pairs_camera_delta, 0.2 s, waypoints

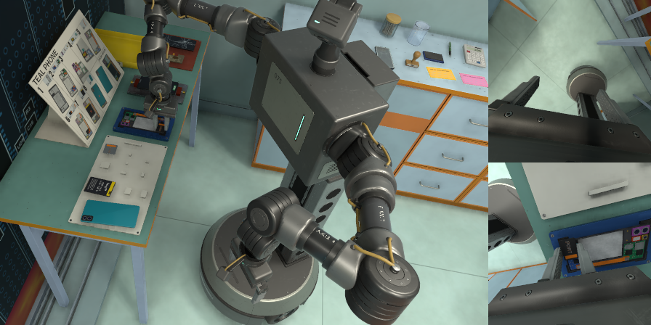R -303 -135 1565, -15 62 77, -98 -18 -4, 29. L 1 277 1037, -15 62 77, -46 -74 50, 110. Base. Camera 2011, 15 -62 -77

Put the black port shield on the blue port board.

R: position x=+2 y=-22 z=+23 rotation rx=+0.2 ry=+0.0 rz=+0.0 grip=-6 | L: position x=+0 y=+0 z=+0 | base forward=+0 left=+0 turn_left=+0.0
